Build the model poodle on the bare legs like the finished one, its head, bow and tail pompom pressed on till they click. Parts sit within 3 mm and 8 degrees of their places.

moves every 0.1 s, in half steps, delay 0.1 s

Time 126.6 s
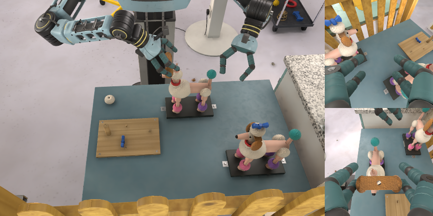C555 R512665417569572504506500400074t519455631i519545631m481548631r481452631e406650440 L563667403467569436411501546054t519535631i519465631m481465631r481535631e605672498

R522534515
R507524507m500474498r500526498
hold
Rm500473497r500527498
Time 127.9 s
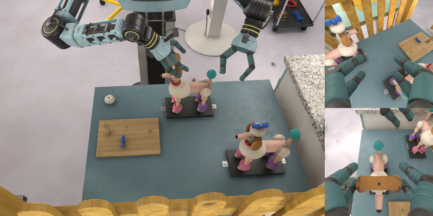C555 R519671420569572504506500400074t519455631i519545631m481548631r481452631e410653439 L563667403467569436411501546054t519535631i519465631m481465631r481535631e605672498

hold
Rm500468496r500533496
hold
R498504502m500467496r500534496
R496508503e496498501
R496512503m500466496r500535496
R496512503
R498512502r500536495
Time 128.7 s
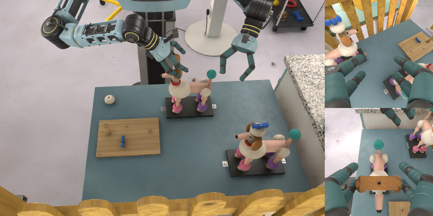C555 R518672420569572504506500400074t519455631i519545631m481548631r481452631e410653439 L563667403467569436411501546054t519535631i519465631m481465631r481535631e605672498

R498512502m500465495
R498512502r500537495
R498514502m500464495
R498514502
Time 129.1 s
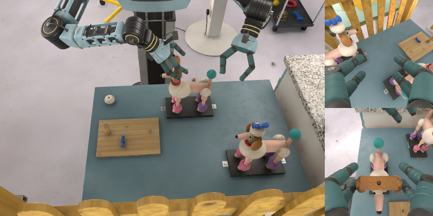C555 R518674420569572504506500400074t519455631i519545631m481548631r481452631e409654440 L563667403467569436411501546054t519535631i519465631m481465631r481535631e605672498

R498512502m500463495r500538494
R498512502
R498512502m500462495r500539494
R498514502
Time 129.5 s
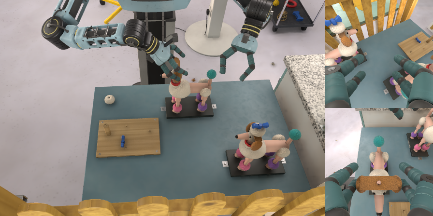C555 R518677420569572504506500400074t519455631i519545631m481548631r481452631e409655440 L563667403467569436411501546054t519535631i519465631m481465631r481535631e605672498

R496514503
R496514503m500461494r500540493
R498512502r500541493
R498512502m500460494
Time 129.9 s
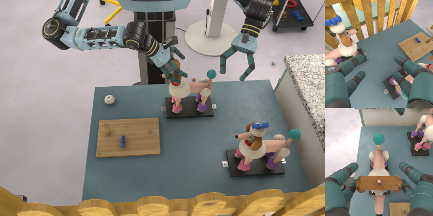C555 R518679420569572504506500400074t519455631i519545631m481547631r481452631e409656441 L563667403467569436411501546054t519535631i519465631m481465631r481535631e605672498

R498512502
R498512502m500459493r500542492
R498512502
R498514502
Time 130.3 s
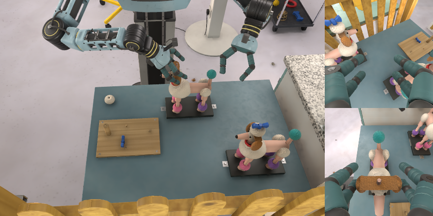C555 R518681420569572504506500400074t519455631i519545631m481547631r481452631e409657442 L563667403467569436411501546054t519535631i519465631m481465631r481535631e605672498

R498512502t500494500i500506500m500464496r500538496
R498508502t500486500i500514500m500472501r500530501
Rm500474502r500527502
Rm500475503r500525502
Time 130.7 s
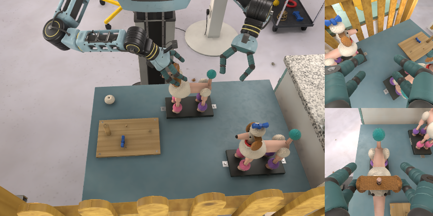C555 R518683420569572504506500400079t519452631i519547631m481548631r481453631e409657442 L563667403467569436411501546054t519535631i519465631m481465631r481535631e605672498

R498500502m500477503r500523502
Ri500502500m500479502r500521501
Rm500481501r500518501
Rm500483501r500516501
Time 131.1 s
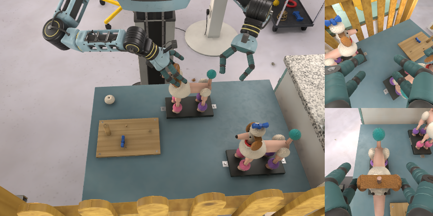C555 R518683420569572504506500400102t519441631i519559631m481549634r481452634e409657442 L563667403467569436411501546054t519535631i519465631m481465631r481535631e605672498

Rm500485501r500514501
Rm500487501r500512501
Rm500489500r500510500
Rm500491500r500507500
Rm500493500r500505500
Rm500496500r500504500
Rm500498500r500502500
Rm500499499r500500499
Rm500501499r500498499
Rm500503499r500497499
Rm500504499r500495499
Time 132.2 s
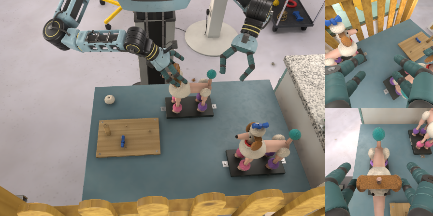C555 R518684420569572504506500400102t519441631i519559631m481550633r481449633e409658442 L563667403467569436411501546054t519535631i519465631m481465631r481535631e605672498

Rm500506499r500493499
Rm500507499r500493499
hold
hold
